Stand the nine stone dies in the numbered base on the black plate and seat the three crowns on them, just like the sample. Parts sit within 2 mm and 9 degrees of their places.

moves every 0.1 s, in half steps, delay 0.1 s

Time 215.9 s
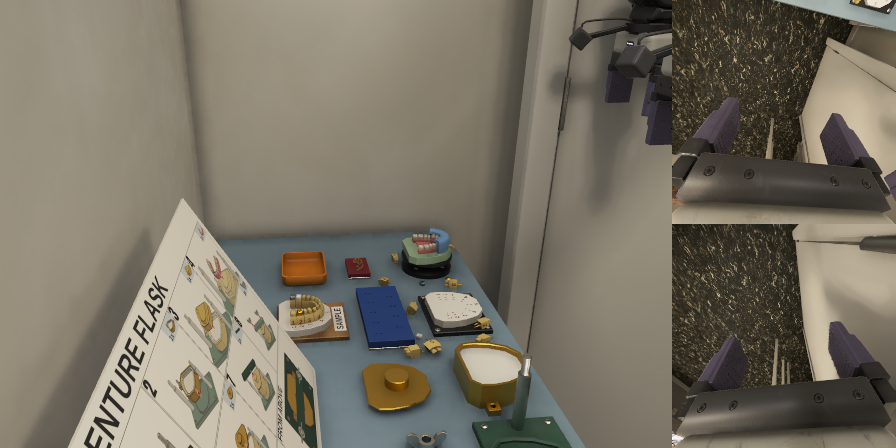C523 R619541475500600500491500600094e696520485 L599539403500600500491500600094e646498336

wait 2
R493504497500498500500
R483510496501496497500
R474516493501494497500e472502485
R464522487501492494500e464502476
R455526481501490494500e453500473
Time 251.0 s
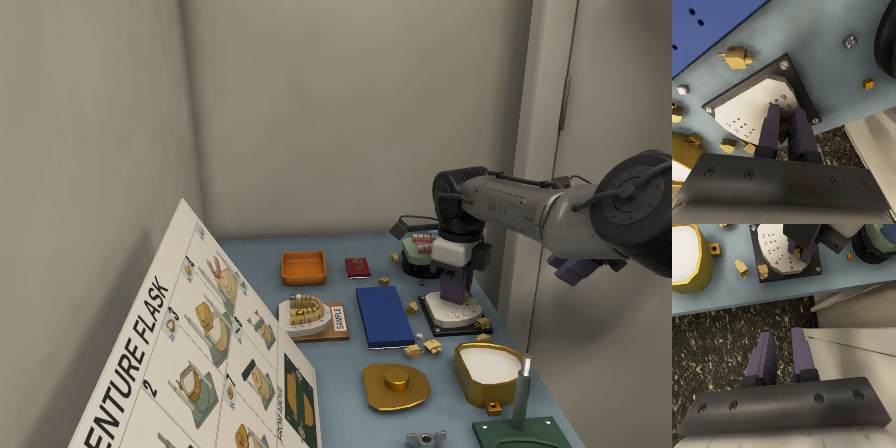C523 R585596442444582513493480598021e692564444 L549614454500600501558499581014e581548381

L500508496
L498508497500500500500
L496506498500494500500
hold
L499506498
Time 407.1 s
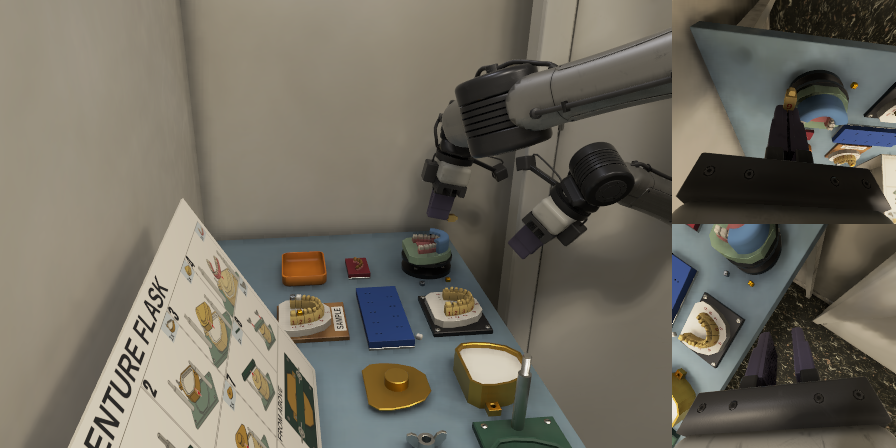C523 R579599471454582534567507574021e675587477 L549596503479598500500500400001e550530424

L475490395
L478506401
L482514419
L486516440
L493510469
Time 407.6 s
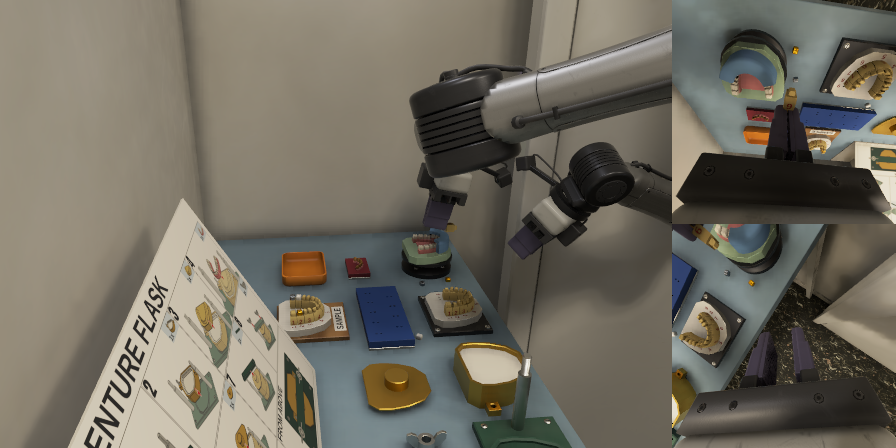C523 R579599471454582534567507574021e675587477 L543593478478598500501500400001e535529400

L498504489
hold
hold
hold
hold
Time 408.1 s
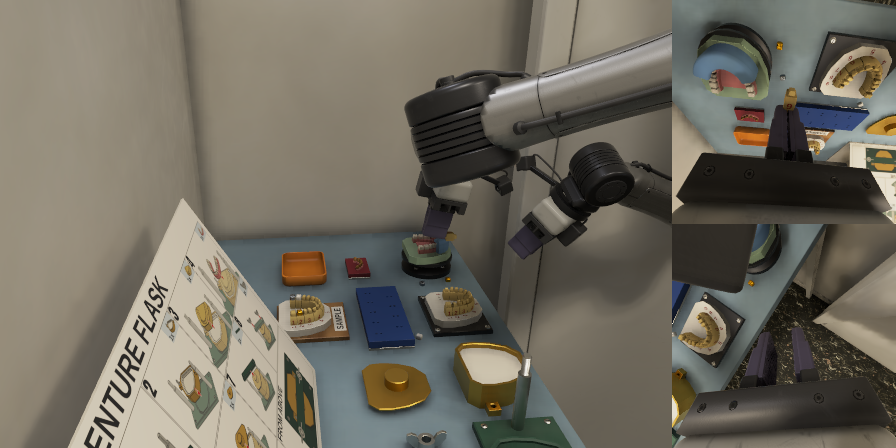C523 R579599471454582534567507574021e675587477 L542594474479598500501500400001e534530396

L498500501
hold
L498500501
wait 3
B500500505
B500500519
B500500538
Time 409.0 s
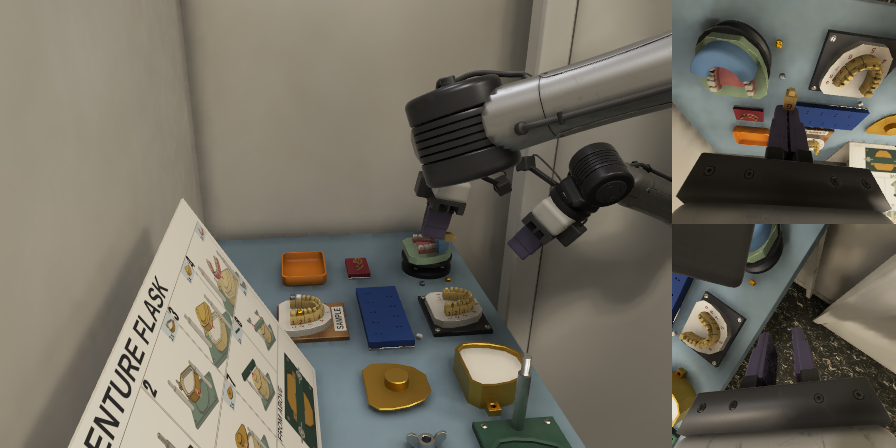C523 R578599470454582534566507575021e675587477 L541594473479598499502500400001e534530396

B500500551
B500500555
B500500547
B500500532
hold
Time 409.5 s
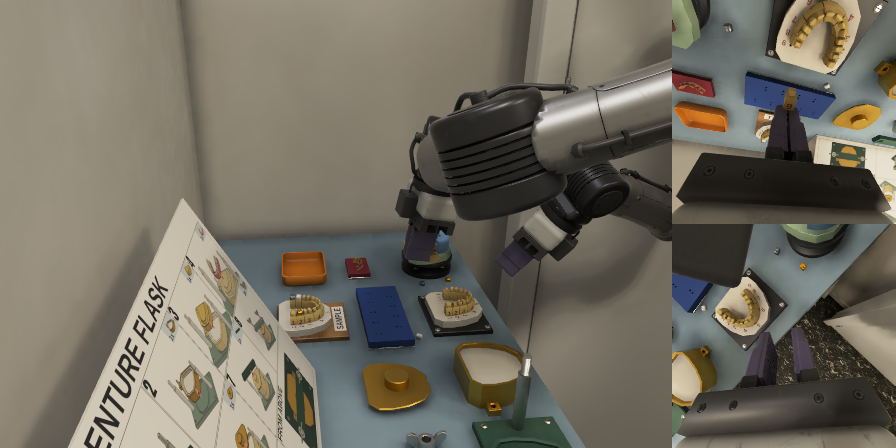C523 R568599455449582525553507585021e663587478 L531594451479598496520500402001e537530375

hold
hold
hold
hold
hold
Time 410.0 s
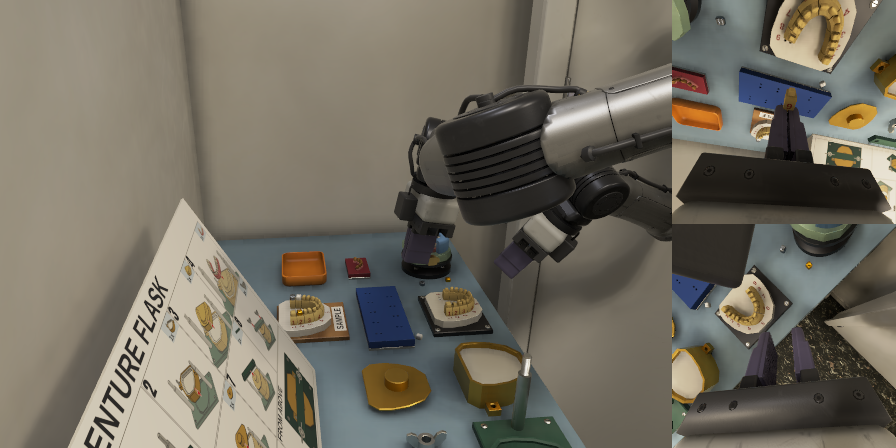C523 R568599454448582525552507585021e661587478 L531594450479598496520500402001e538530373

hold
L503496508489520505500
R496496498 L507490515475540509500
R476480491507498500500 L507488519464554511500
R453464482520496502500 L504490514457560510500
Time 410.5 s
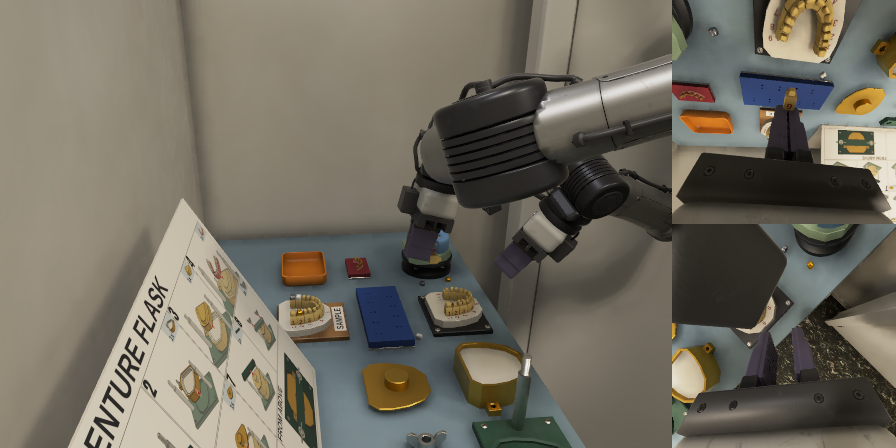C523 R568599454448582525552507585021e661587478 L532593451475596490506492401001e538528377

R435448472534494502500 L500490507450562507500
R429440469549494503500 L500488504448562504500
R431440472557494500500 L503490508448560500500
R437446478559494496500 L504490510447556498500
R440452483560496493500e406452485 L504490510443554495500
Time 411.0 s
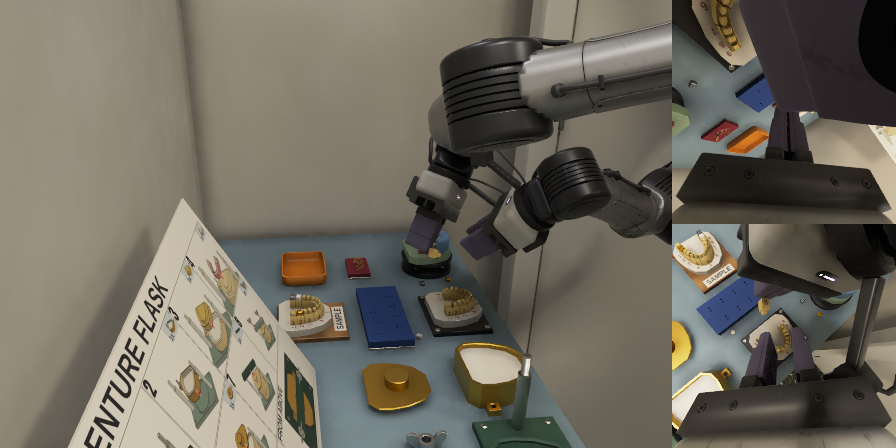C523 R551585447446566552547473584021e639581472 L532590454457584466452447430001e541521393

R443458491557500493500 L506488510441552492500
R450478507539500495500 L507486515441548489500
R462498519521500496500 L509486518448540488500
R483506518 L508490514467524492500
hold
